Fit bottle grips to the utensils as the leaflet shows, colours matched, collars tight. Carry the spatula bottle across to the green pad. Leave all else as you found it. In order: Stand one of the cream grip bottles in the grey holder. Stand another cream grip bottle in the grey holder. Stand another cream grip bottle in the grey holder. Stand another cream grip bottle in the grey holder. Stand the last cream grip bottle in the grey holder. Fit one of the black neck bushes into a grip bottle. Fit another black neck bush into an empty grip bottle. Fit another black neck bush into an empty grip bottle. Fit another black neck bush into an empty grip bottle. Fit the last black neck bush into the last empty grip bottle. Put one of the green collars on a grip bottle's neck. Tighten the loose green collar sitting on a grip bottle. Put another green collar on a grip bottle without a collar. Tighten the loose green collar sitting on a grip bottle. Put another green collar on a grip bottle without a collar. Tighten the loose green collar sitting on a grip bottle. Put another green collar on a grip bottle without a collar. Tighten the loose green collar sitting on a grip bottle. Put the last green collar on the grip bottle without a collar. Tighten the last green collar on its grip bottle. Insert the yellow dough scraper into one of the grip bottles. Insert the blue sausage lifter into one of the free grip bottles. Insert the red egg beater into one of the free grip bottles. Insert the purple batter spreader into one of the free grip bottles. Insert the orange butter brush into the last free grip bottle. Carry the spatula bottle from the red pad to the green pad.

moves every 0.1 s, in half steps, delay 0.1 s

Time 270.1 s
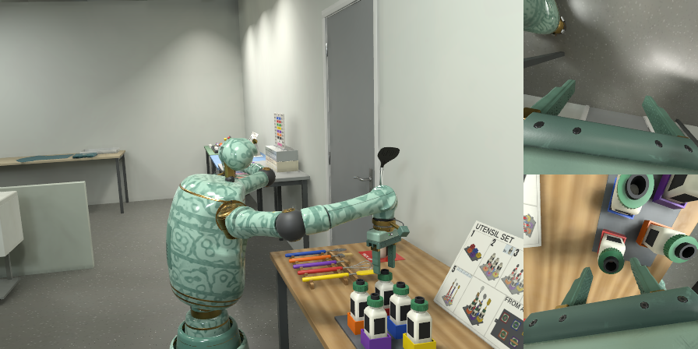C509 R588629600499600502424500434051e519588583 L458634876499600500484500599110e505595824

R476486580507472508500
R472504589509468511500e515492510
R469516593509466511500e518496513
R469522593510466513500e520500516
R471528592510464513500
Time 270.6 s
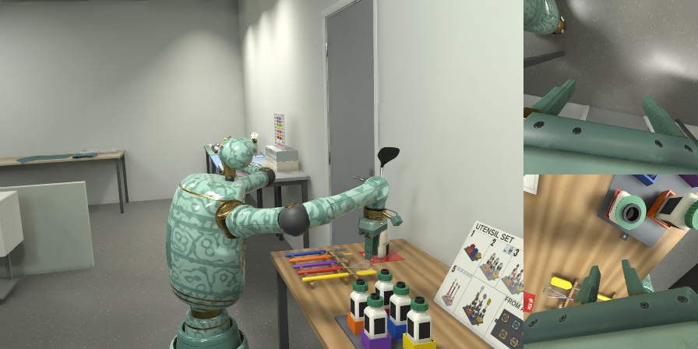C509 R582630620491599506444500417036e523586586 L458634876499600500484500599110e505595824

R473532591510464513500
R470534590507464512500
R469536588505466513500
R472536585505466513500
R472538585505466513500
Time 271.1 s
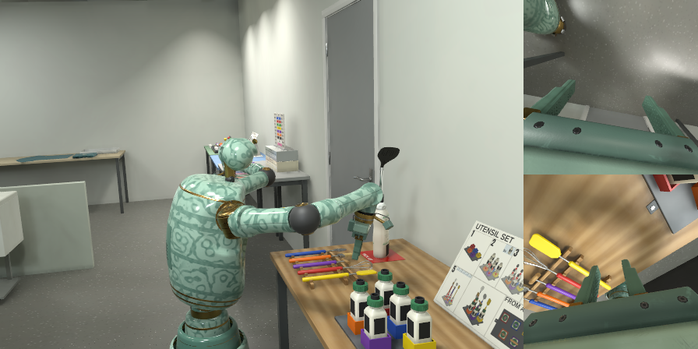C509 R574639646475597506476499403036e533588595 L458634876499600500484500599110e505595824

R472540585503466514500
R473542584503466514500
R473544579503466514500
R476546568501468513500
R480544555500472512500
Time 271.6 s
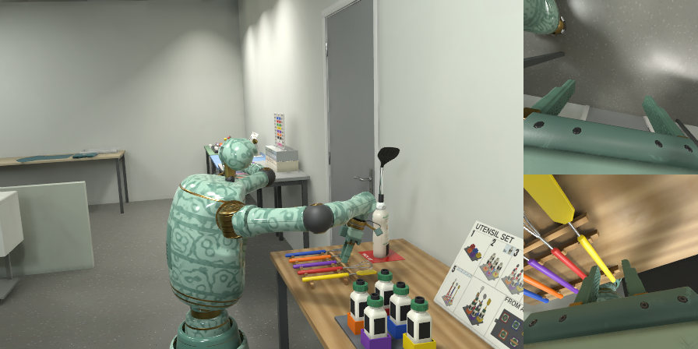C509 R567649665463593499504500400036e544593610 L458634876499600500484500599110e505595824

R486540537499478507500
R493530520500486504500
R495516507
hold
hold
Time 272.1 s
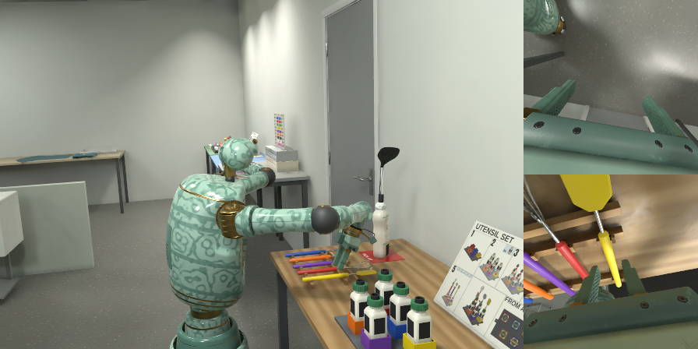C509 R565657672458591493518500402036e547596617 L458634876499600500484500599110e505595824

R503516498
R506536499
R506544499
R503540501
R500528500
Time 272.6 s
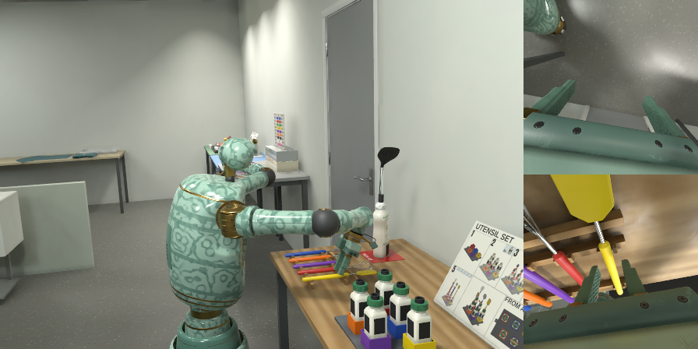C509 R566664672458591493517500402036e548600618 L458634876499600500484500599110e505595824

R497514499499500498464
hold
R498498501
hold
hold
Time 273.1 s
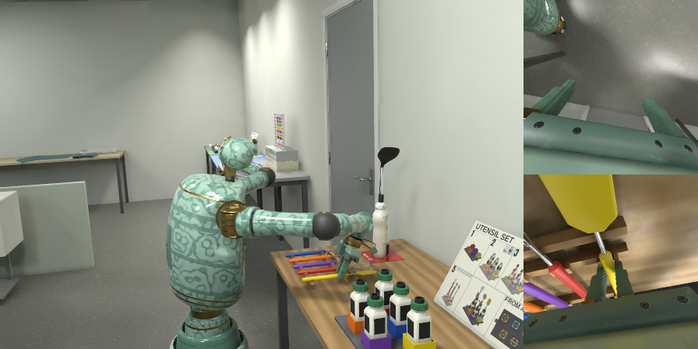C509 R566667672459591492517500402015e548601618 L458634876499600500484500599110e505595824

hold
R499474498
R498450497502500499500
R501428486502500495500
R506418469503500489500
R512414448504500479500
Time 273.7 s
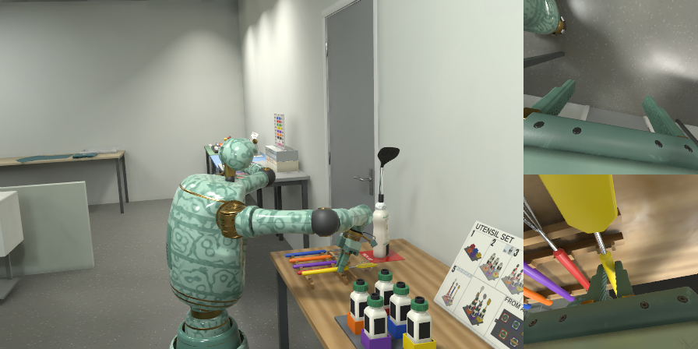C509 R566656670462592493517500402015e545593613 L458634876499600500484500599110e505595824

R516418429506500469500
R519424419506500465500
R520428413505500463500
R523430409505500463500
R523432407505500463500
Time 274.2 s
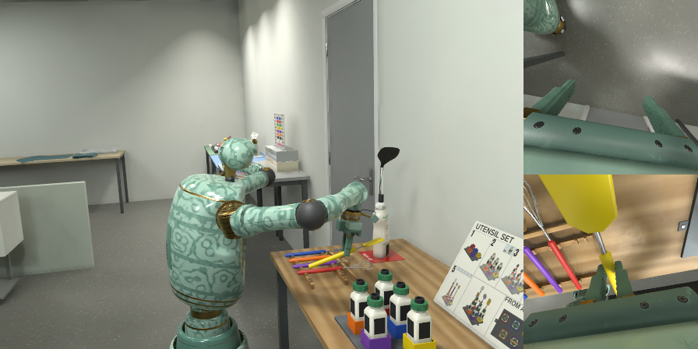C509 R571636650490600499518500402015e530585592 L458634876499600500484500599110e505595824

R522436405505500463500
R522438405506500462500
R523438402506500462500
R522440400505502463500
R524440400505502463500
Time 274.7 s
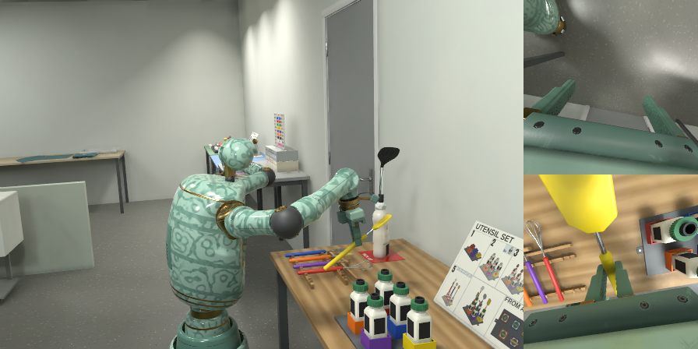C509 R577619626524597505518501402015e510588577 L458634876499600500484500599110e505594824

R524440400506500462500
R522442400506500462500
R521442399506502462500
R521442399506502462500
R521444399505500460500
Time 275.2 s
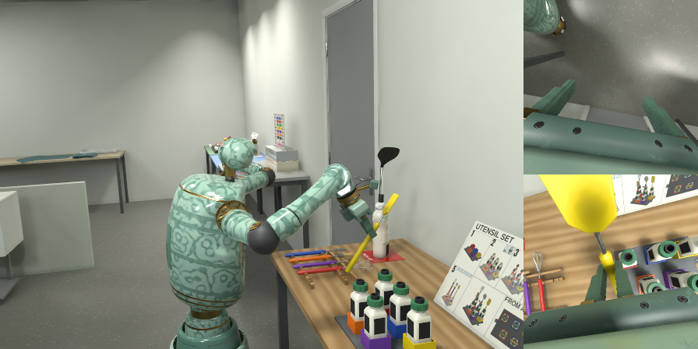C509 R584604599555583510517501401015e495597570 L458634876499600500484500599110e505594824

R522448396505500460500
R521450394506502462500
R521456394506502462500
R519466398505502463500e483522498 Le498500501
R516484413505500468500
